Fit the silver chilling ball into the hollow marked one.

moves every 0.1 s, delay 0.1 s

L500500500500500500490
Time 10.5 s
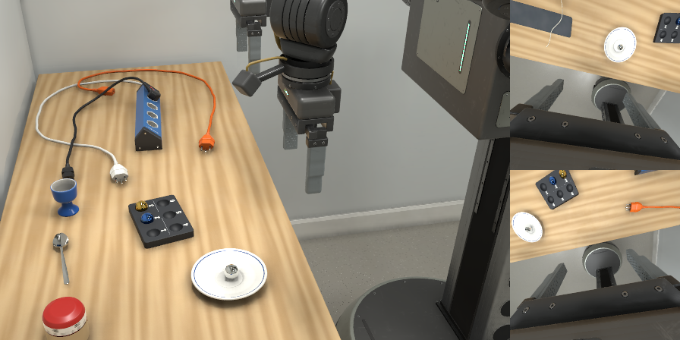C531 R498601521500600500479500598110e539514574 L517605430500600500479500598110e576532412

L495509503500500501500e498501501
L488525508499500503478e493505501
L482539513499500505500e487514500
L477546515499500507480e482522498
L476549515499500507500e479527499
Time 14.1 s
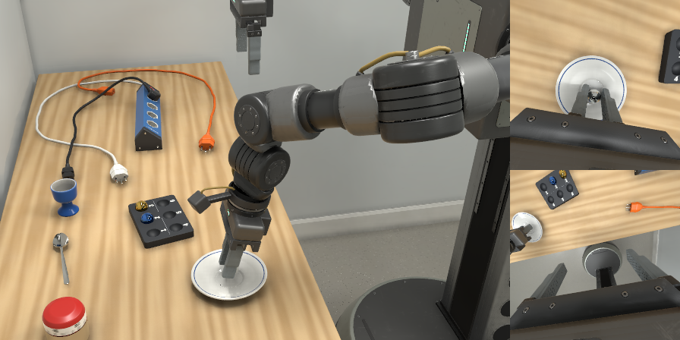C531 R497601521500600500479500598110e539514574 L489664447475597496480499598023e551572417

L472474525499499500500e481484532
L464485530e475493541
L460496532e473503546
L459502533e474507550
L461504532
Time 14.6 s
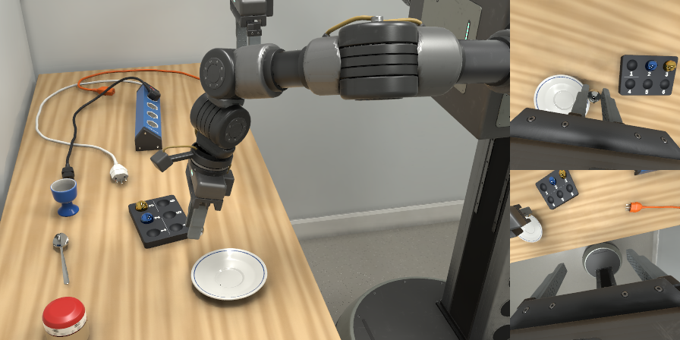C531 R497601521500600500480500598110e539514574 L472655460475597495479500598023e541567433

L464504530
L469507526499500501500
L477507519
L486506511
L493503505
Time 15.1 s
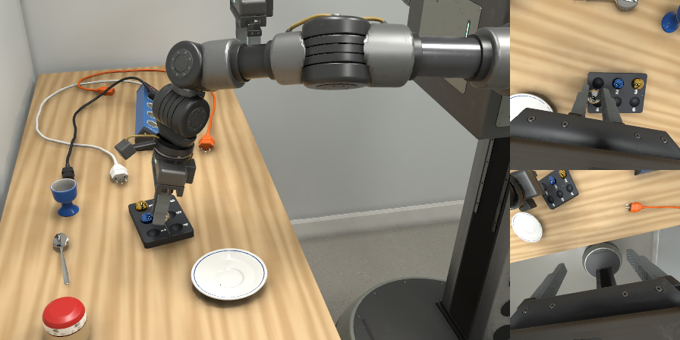C531 R497601521500600500479500598110e539514574 L456658473475597494479501598023e531574459

L497502502
hold
hold
hold
L495508500
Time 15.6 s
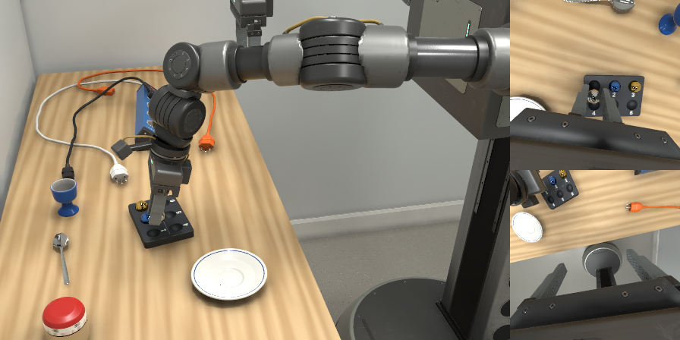C531 R497601521500600500479500598110e539514574 L455659474475597494479501598023e530576463

L491515499501500500500
L492517500
L495513500
L498509500
L500505500
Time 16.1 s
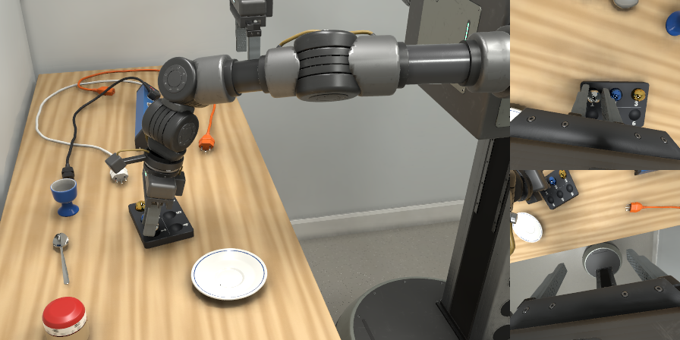C531 R497601521500600500480500598110e539514574 L452665474475597495479500598023e529582469

L501502500
hold
hold
L500500500500500500510
L500500500500500500509
hold
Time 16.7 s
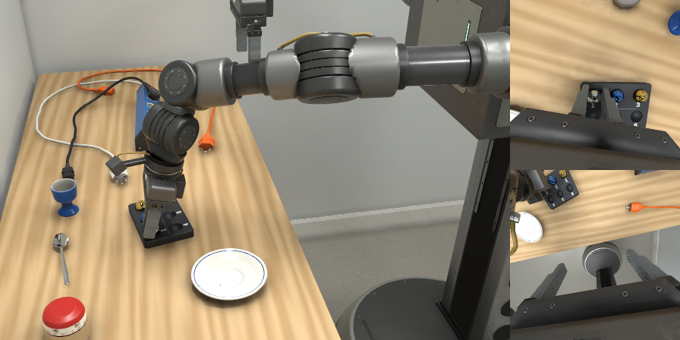C531 R497601521500600500479500598110e539514574 L452666474475597495479500598027e529584469

hold
L502491501
L504476501
L510460501500500500540
L518453503500500500540e508456471
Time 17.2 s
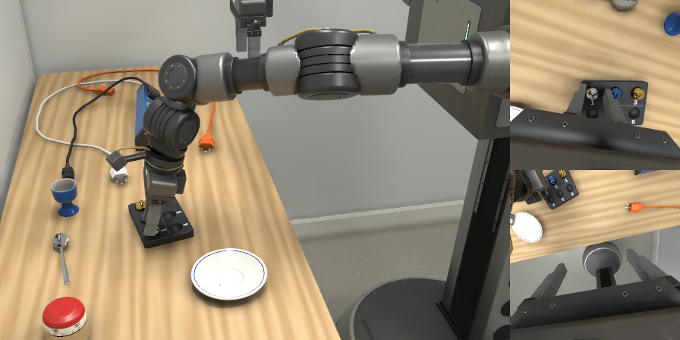C531 R497601521500600500479500598110e539514574 L452664474475597495479500598032e529580467

L523453504500500500540
L524458504500500500540
L518470503500500499540
L509486502500500499539
hold
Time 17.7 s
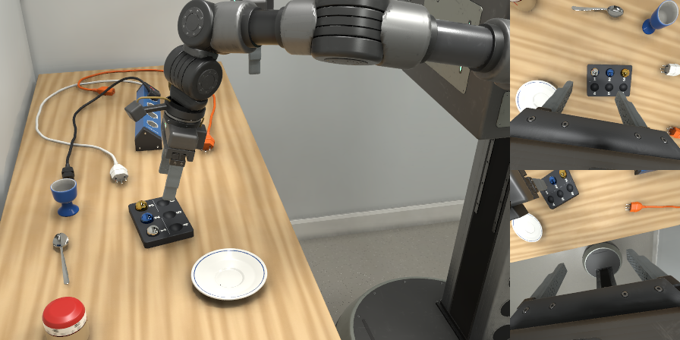C531 R498601521500600500479500598110e539514574 L461642476474596494479500598078e534561454

hold
hold
hold
hold
hold
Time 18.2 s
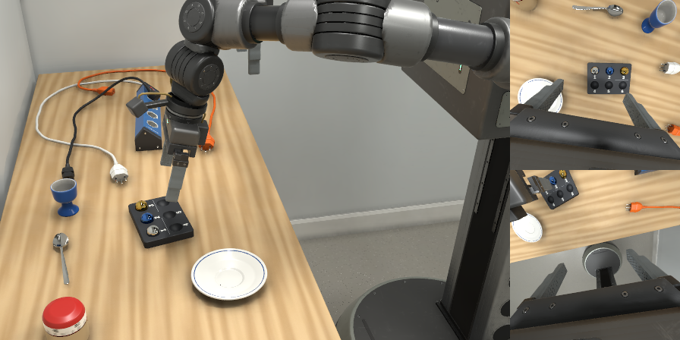C531 R497601521500600500479500598110e539514574 L463640476474597495479500598110e534561454

hold
hold
hold
hold
hold
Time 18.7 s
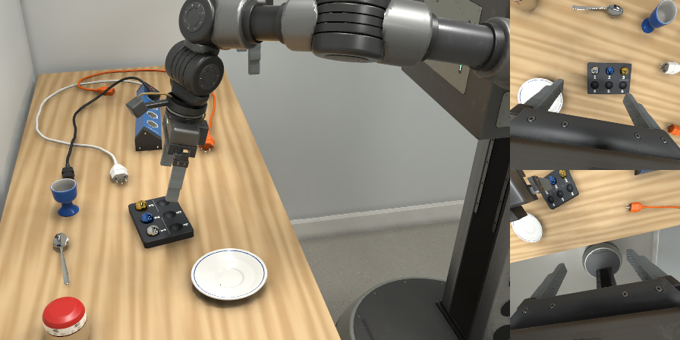C531 R497601521500600500479500598110e539514574 L463640476475597495479500598110e534561454

L500500500
hold
hold
hold
hold
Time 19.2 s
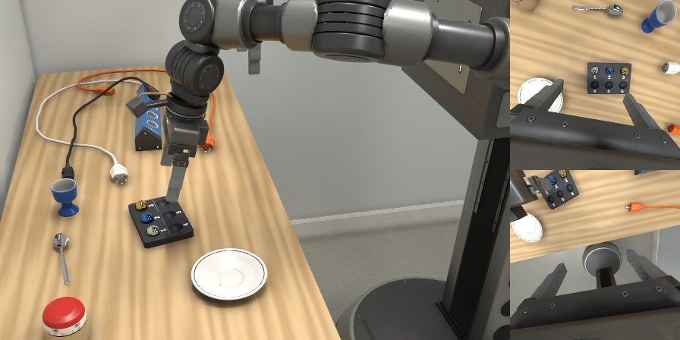C531 R498601521500600500479500598110e539514574 L463640476475597495479500598110e534561454

done
